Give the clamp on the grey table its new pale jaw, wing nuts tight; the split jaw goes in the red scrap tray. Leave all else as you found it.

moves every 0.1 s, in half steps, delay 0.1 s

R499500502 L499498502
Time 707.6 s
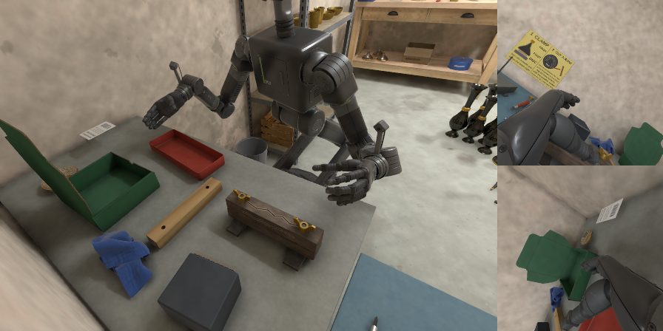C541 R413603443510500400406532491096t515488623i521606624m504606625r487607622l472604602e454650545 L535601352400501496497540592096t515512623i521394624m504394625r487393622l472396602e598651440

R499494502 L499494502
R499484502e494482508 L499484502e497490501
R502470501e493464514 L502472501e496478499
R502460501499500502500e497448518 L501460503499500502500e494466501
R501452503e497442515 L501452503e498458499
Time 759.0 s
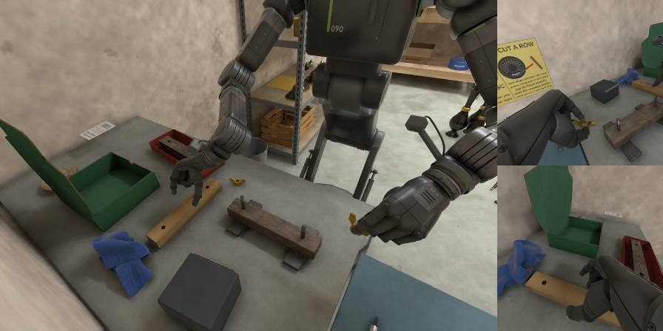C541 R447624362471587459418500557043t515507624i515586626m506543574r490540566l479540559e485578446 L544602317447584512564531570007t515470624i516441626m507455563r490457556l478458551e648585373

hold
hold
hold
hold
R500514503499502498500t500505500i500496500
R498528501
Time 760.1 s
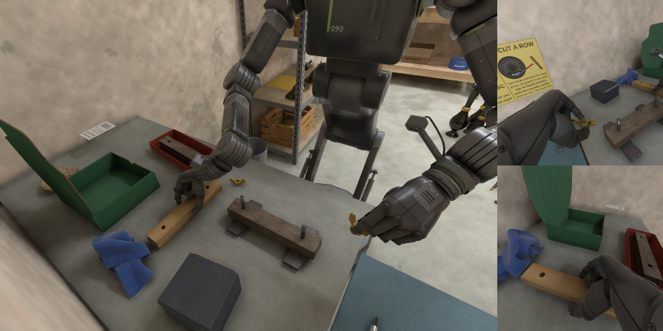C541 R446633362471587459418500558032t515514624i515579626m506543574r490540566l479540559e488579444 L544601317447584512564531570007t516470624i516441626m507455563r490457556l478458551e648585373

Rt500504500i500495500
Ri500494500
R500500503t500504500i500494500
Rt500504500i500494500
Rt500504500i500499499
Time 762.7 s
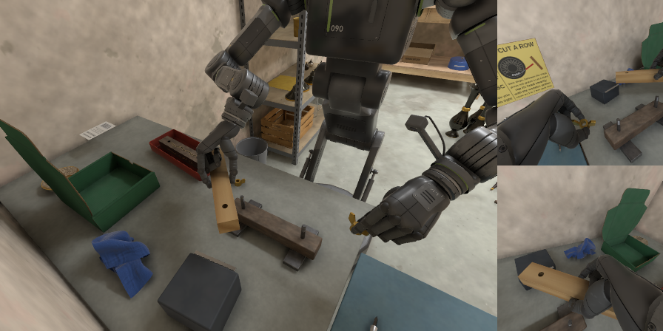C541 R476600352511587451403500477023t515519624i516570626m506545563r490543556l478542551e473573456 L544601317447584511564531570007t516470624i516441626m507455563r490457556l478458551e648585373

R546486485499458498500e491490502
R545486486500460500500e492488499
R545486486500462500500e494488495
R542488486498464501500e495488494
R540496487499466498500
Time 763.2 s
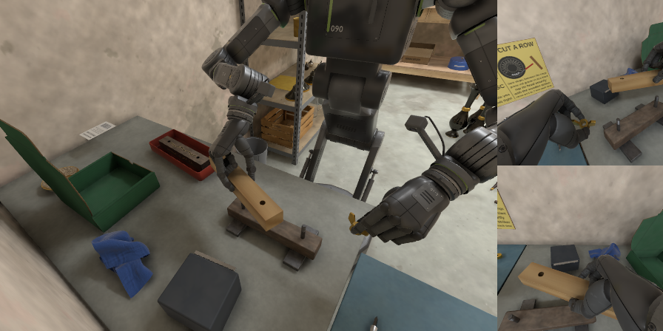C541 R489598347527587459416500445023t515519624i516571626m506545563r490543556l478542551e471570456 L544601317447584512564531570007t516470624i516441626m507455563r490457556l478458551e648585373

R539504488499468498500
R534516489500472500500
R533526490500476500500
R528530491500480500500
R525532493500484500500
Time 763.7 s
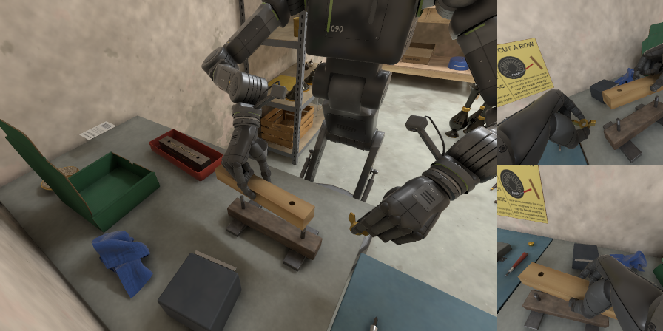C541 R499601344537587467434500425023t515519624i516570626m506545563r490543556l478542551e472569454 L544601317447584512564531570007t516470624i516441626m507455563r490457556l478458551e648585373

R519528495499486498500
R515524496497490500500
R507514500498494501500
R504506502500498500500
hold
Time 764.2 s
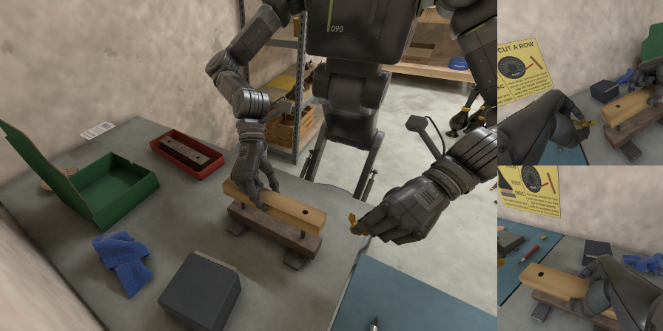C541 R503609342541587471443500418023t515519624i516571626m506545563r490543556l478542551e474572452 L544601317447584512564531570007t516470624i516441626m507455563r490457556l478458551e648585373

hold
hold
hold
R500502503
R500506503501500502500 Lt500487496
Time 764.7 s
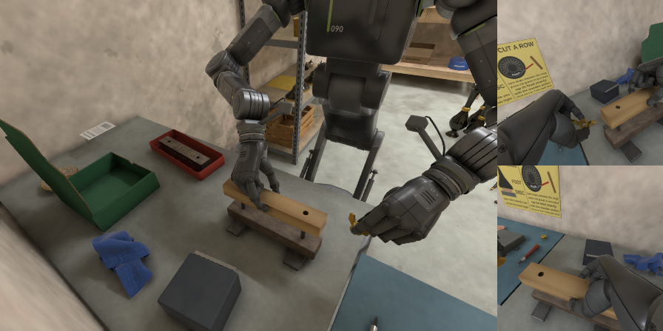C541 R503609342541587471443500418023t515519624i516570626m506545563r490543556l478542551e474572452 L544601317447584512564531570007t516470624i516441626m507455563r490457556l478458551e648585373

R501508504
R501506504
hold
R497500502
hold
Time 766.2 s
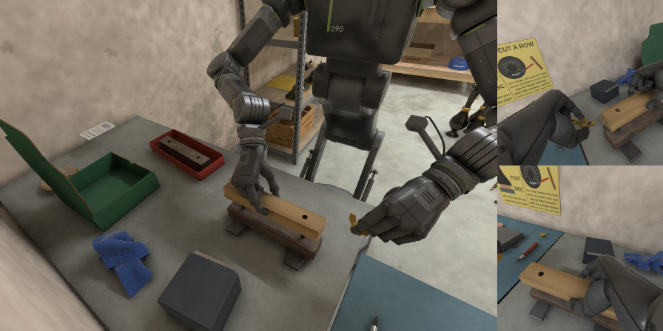C541 R503612342540587472443500418023t515520624i516571626m506545563r490543556l478542551e475573452 L544601317447584512564531570007t515470624i516441626m507455563r490457556l478458551e648585373

R500504503
R500502503
hold
hold
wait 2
R501500504498500501500 L492498506500504497500
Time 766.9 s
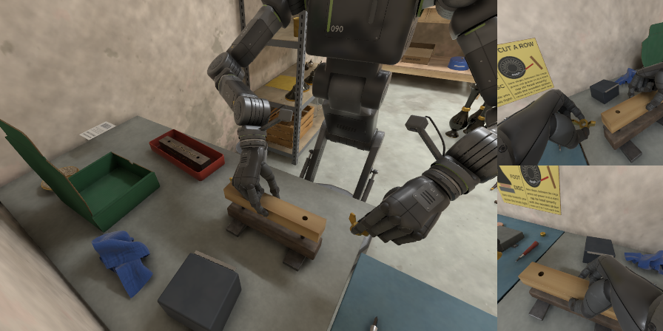C541 R503613342540587472443500418023t515520624i516571626m506545563r490543556l478542551e475573452 L544601317447584512564531570007t515470624i516441626m507455563r490457556l478458551e648585373

R504502505495500504500e499502506 L484498509502508496500
R504506505e499502506 L480498513502510493500
R502506503 L480498513502512493500
R502506503 L475498514504514492500
R501504502 L473500513504514492500
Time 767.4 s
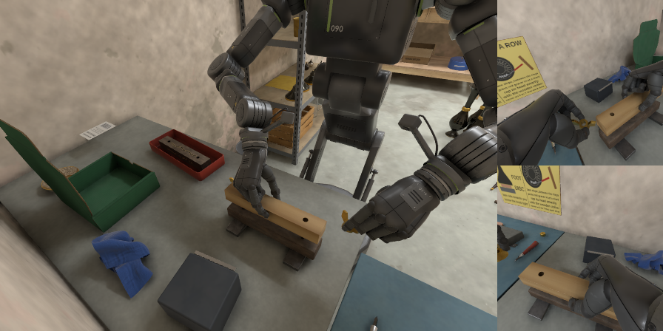C541 R504615342539587470443498418023t515520624i516571626m506545563r490543556l478542551e475574453 L541602319452586517571527565007t515470624i516441626m507455563r490457556l478458551e645584370

R500502503 L468500517503516490500
L469500519504518489500
R498498504 L467498520504518489500
R496500505 L466500518504518489500
R495500506 L468500517503516490500
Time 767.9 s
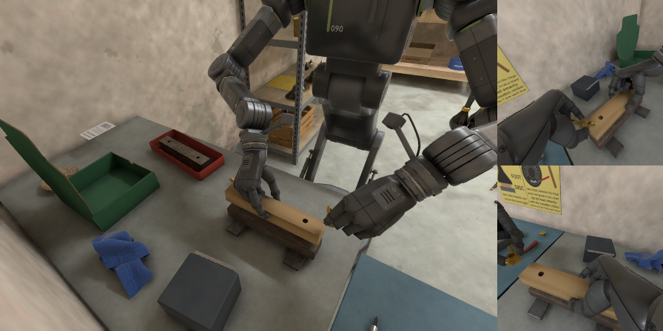C541 R504615343539587470443498418023t515520624i516571626m506545563r490543556l478542551e476574454 L532603324464589528583516553007t515470624i516441626m507455563r490457556l478458551e634581364

L469500516503516490500
R498498504 L472500516504516492500
R500502503 L474500515504514492500
R501506502 L475500514504512492500
R503508500 L477498513502512493500
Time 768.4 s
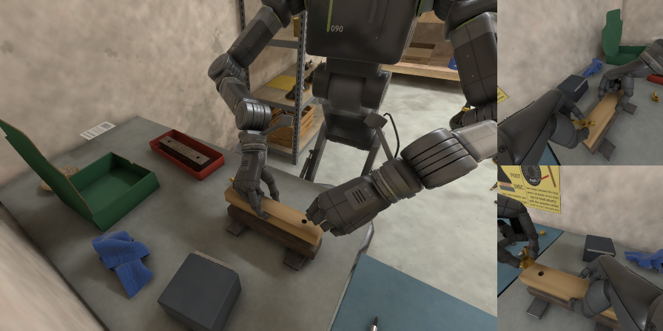C541 R503617343539587470443498418023t515520624i516571626m506545563r490543556l478542551e476575454 L526604327474590534590509543007t515470624i516441626m507455563r490457556l478458551e626578361

R501510502 L481498512502512493500
R500512500502500499500 L484500512501510494500
R500514500503500498500 L487502510501508494500t502487496
R500512500503500498500 L490504507502508496500
R498512501 L495502504502508496500
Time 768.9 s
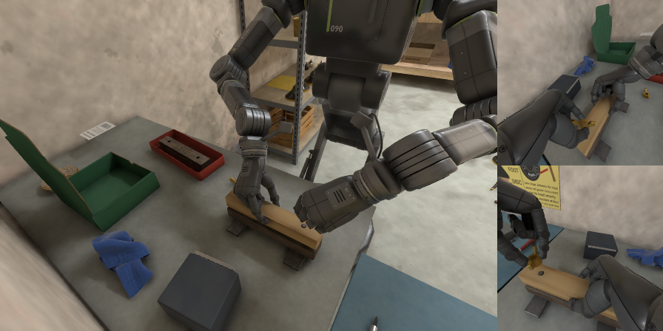C541 R503620342540587472443500418023t515520624i516571626m506545563r490543556l478542551e477576453 L522605329483591538594503535007t515470624i516441626m507455563r490457556l478458551e618576360

R500510503502500499500 L495504504502506496500
R500508503 L497502502500504497500
R501506502 L500502503500504497500
R500506503
hold
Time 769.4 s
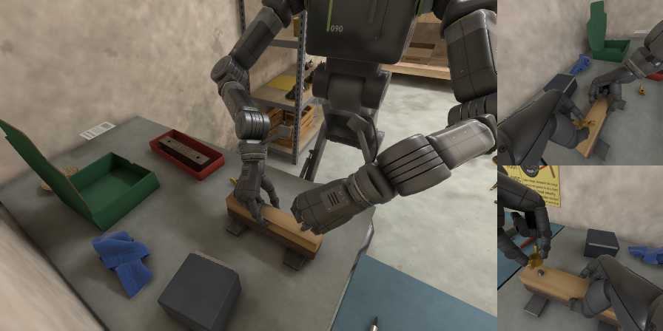C541 R503622342541587472443501418023t516520624i516571626m506545563r490543556l478542551e478576453 L521606330487591540595500530007t515470624i516441626m507455563r490457556l478458551e615574359

R500506503
L498498501
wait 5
L500496503
hold
hold
L500498503
hold
hold
L502508499
L503518498497500500500
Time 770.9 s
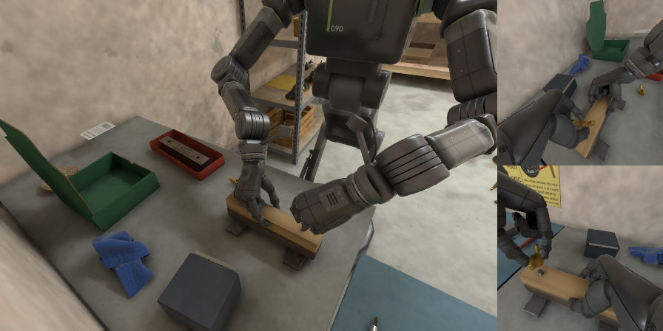C541 R503623342541587472443501418023t516520625i516571626m506545563r490543556l478542551e478576453 L521606330487591540595500530007t515470624i516441626m507455563r490457556l478458551e614574359

L502524499
L501524502
L501518502
L501514502
L500512503
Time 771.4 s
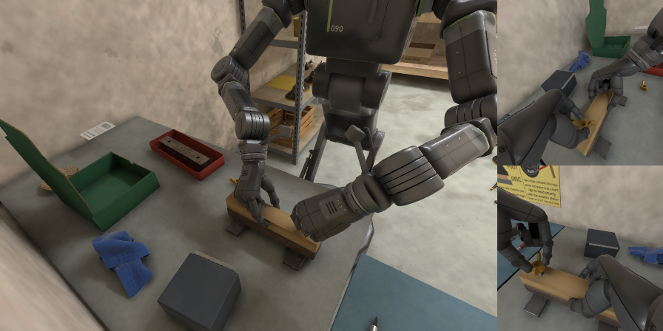C541 R503623342541587472443501418023t516520625i516571626m506545563r490543556l478542551e478576453 L521612329487591539595500530007t516470624i516441626m507455563r490457556l478458551e614576360

L500512503
L501514502
L500514500
hold
hold
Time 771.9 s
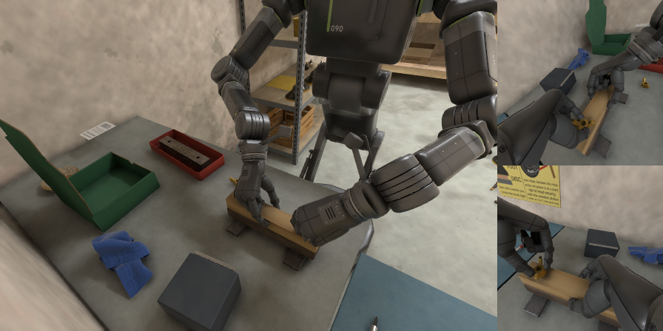C541 R503623342541587472443501418023t516520625i516570626m506545563r490543556l478542551e478576453 L521615329487591539595500530007t515470624i516441626m507455563r490457556l478458551e614577361

L500500503
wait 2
Lt500493499i501507498
L502494503t500501500i500501500
L514480509503502500500i500499500
L531466514t500502500i500499500
L554470512t500503500i500500499
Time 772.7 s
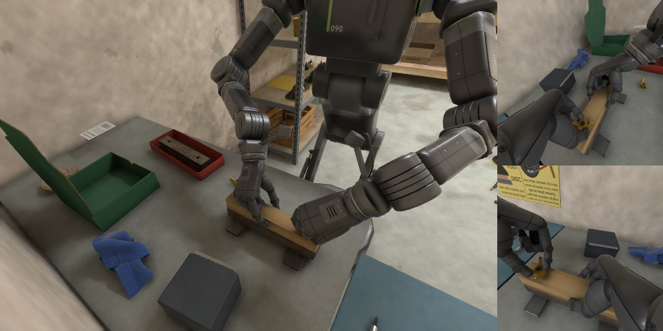C541 R503623342541587472443501418023t516519625i516570626m506545563r490543556l478542551e478576453 L523612331487591540595500530010t515472624i515438626m507455563r490457556l478458551e617577361

L566486505t500504500i500498499m500500501
L552510498t500509500i499489499m500501505r500501502l500502504
R500508503 L526522491t500513500i499484500m500501504r500502506l500501503
L505518486t500514500i500484500m500501507r500501505l501502506
L494506482t500508500m499500506r500501503l500501503
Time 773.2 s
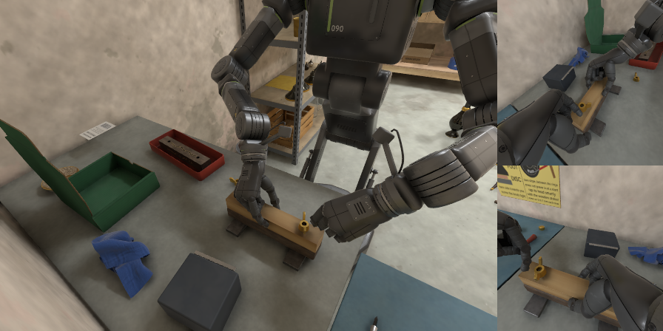C541 R503623342541587472443500418023t516519625i516570626m506545563r490543556l478542551e478576453 L534614330487591540595500530026t515482624i515427625m507456567r490459560l478459554e625579362

L479498483t500502500m499500506r500500502l500500503
L466498488r500500502l500500502
L459498506m500500502r500500502
L457498523r500500502l500500502
R501508504 L467498540i499496500r500500502l500500501
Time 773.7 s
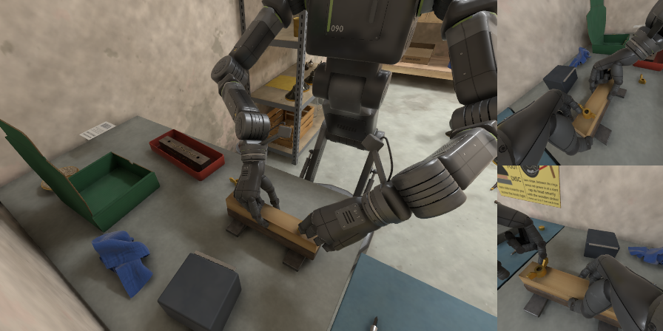C541 R503623342541587472443500418023t516519625i516570626m506545563r490543556l478542551e478576453 L527614328488591540595500530032t515487624i515423625m506456574r490459563l478460558e618577361

L483498551500498500500
L506500554500496500500i500497500r500500502l501501501
R501510504 L525500546500492500500r500501501e551516511
L540498532500490500500i501501500
L548498516500488500500i501503500
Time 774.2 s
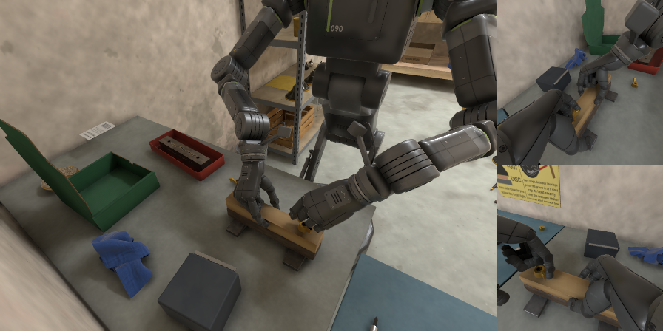C541 R503623342541587472443500418023t516519625i516570626m506545563r490543556l478542551e478576453 L528614339486591539594500534036t515487624i515416625m506456574r490460566l479461560e626581364

L548498494501488502500i501504500
L540500477501488502500i501504500
L525500463502488499500i500504500
L507500457502486499500
L487498457500486500500i499503500
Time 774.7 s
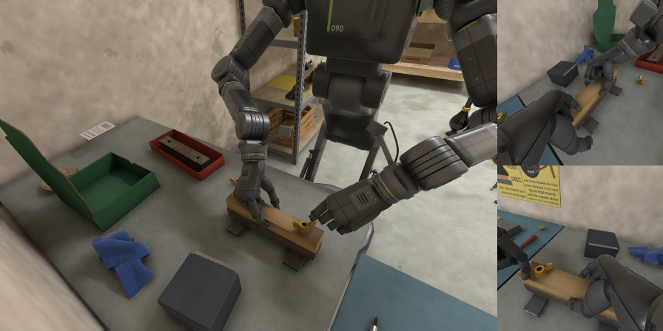C541 R503623342541587472443500418023t516520625i516571626m506545563r490543556l478542551e478576453 L536614335482590538590500543034t515487624i516420625m506456574r490460566l479461560e633582365

L469500466500486500500
R499512506 L455500484499488498500i498499500
L450500500499488498500
Rt500523494i502479494 L451498522500486500500i498496500
L459498539500486500500i499495500
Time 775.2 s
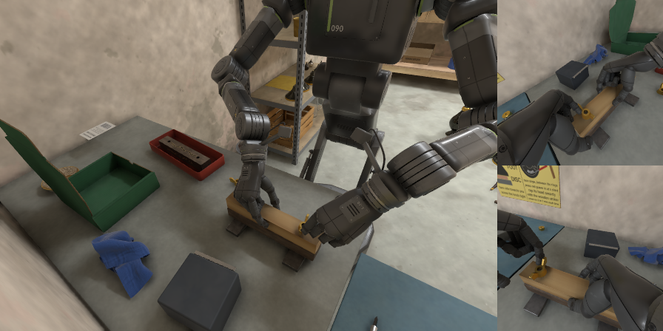C541 R503623342541587472443500418023t517520625i516570626m506545563r490543555l478542551e478576453 L526615330477591536584500555032t515486624i514424625m506456574r490460566l479461560e624581364

L477498553500488500500i500494501
L494498558500488500500
L516498553500488500500
L532498541500488500500i502503500
R501514504 L544500522500488500500
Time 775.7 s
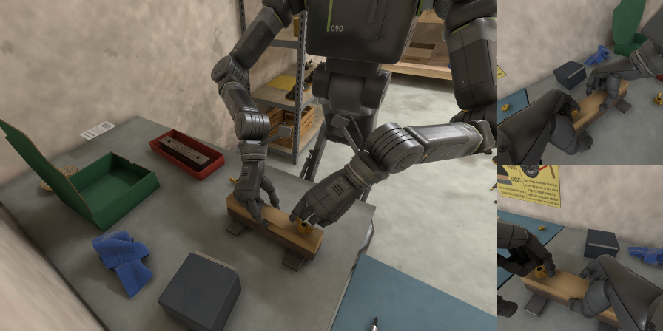C541 R503623342541587472443500418023t516520624i516570626m506545563r490543556l478542551e478576453 L524615341474591533578500563036t515486624i514415626m506456574r490460566l479461560e627585368

L548500504500488500500i501505499
L542500483500488500500i501505499
L530500467500488500500
L512500456500488500500
L493500455502486499500i499501500
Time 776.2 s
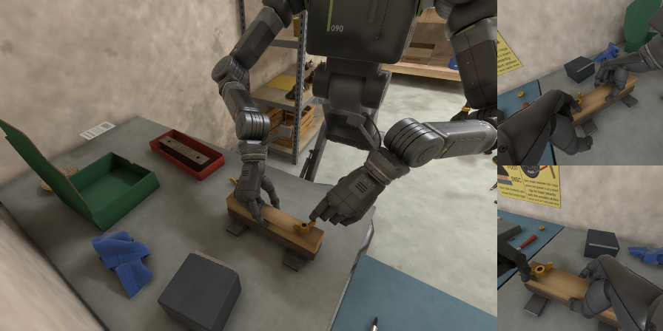C541 R503623342540587472443500418023t516520624i516571626m506545563r490543556l478542551e478576453 L534615337469591529570500571033t515487624i517422625m506456574r490460566l479461560e637586370

L474500462502486499500i498500500
L458500474500486500500
Rt499522495 L450500493500488500500i498497501
L447498513500488500500i499495501
L454498532500488500500i499494501
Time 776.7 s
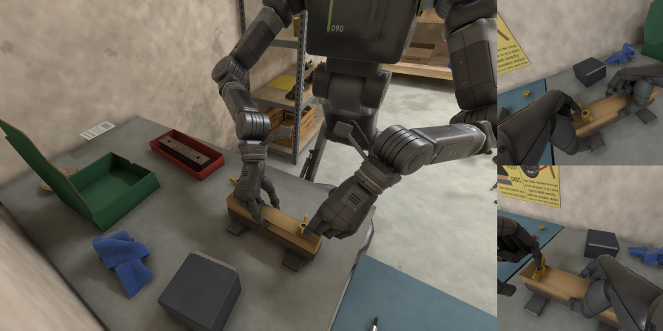C541 R503623342540587472443500418023t516520624i516571626m506545563r490543555l478542551e478576453 L526615331467590527562500578032t515486624i514424625m506456574r490460566l479461560e629587369

R501516504502500499500 L465498547498488501500i500496500
L487500555498488501500
L507500555500488500500i501501500
L525500546500488500500i502503500
L537498529500488500500
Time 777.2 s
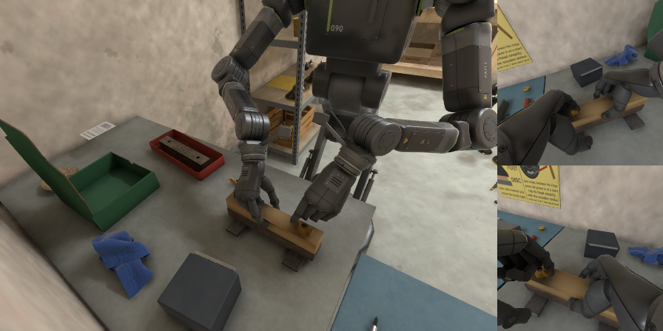C541 R503623342541587471443500418023t516519624i516570626m506545563r490543555l478542551e478576453 L522615342464591522553500585036t515486624i514416625m506456574r490460566l479461560e625592375

L545500506500488500500i501504500
L544500489502488499500i500505500
R499518506 L534500472502486499500
L518500458500486500500
L498502454500486500500e487492487
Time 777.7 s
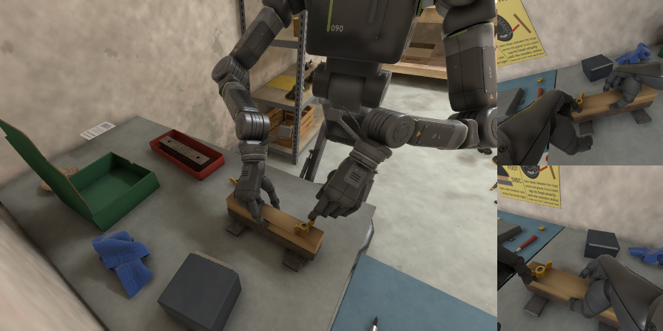C541 R503623342541587471443500418023t516519624i516570626m506545563r490543555l478542551e478576452 L531615341461590518543500590033t515487624i516422626m506456574r490460566l479461560e632594378

R499518506 L480502457499488498500i499499500
L463500471500488497500
L452500486502488499500i499497500
Rt498522495 L457498503500490500500i499496500
L465498514498492501500i500495500
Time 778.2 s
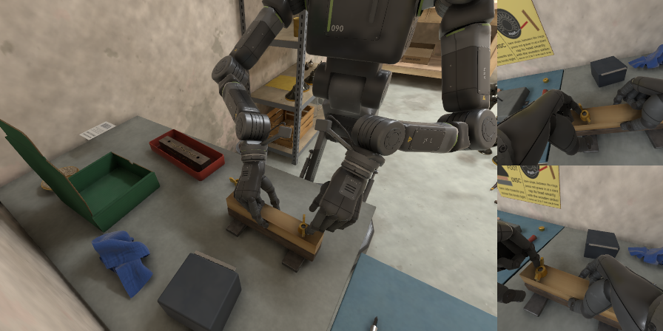C541 R503623342540587471443500418023t516519624i516570626m506545563r490543555l478542551e478576453 L525615333461591514533499594032t515486624i514423625m506456574r490460566l479461560e625593376

L475496514i501495500
hold
Li502499500
L490498507i503500501
Li503501501
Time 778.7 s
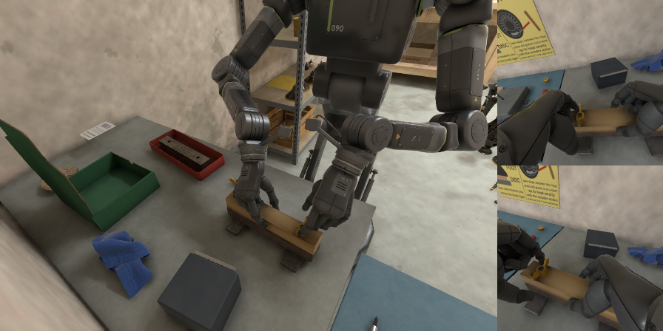C541 R503623342540587471442499418023t516520624i515571626m506545563r490543555l478542551e478576453 L522615334460591512529500596035t515486624i513417625m506456574r490460566l479461560e620594377

Li504502501
hold
L498496501501506502500t500495500i502506500
L511496492501510502500t500489500i501511500
L516486488501506502500t500489500i501512500
L511472492500496500500t500491500i501509500
L502468496500484500500t501498499
